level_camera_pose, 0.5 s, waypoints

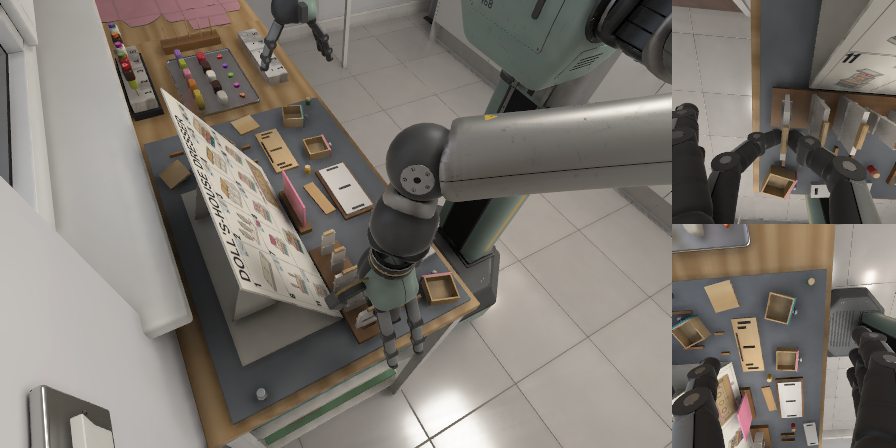R -70 467 799, 0 100 0, 89 -1 46, 126, tips 0 -75 145, 23 74 147, 0 74 147, -23 74 147. L 91 565 244, 0 100 0, -46 0 89, 1, tips 0 11 144, 23 -87 141, 0 -8 146, -23 -88 140. Base. Camera 1471, 4 81 58, 100 -5 0
R483617450500600500589499546126t500500500i500500500m500500500r500500500 L523641311500600500454500589001t500500500i500500500m500500500r500500500 B500500500

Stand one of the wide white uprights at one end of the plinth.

L525620316500600500454500589000t500491496i500505502m500515493r500506503
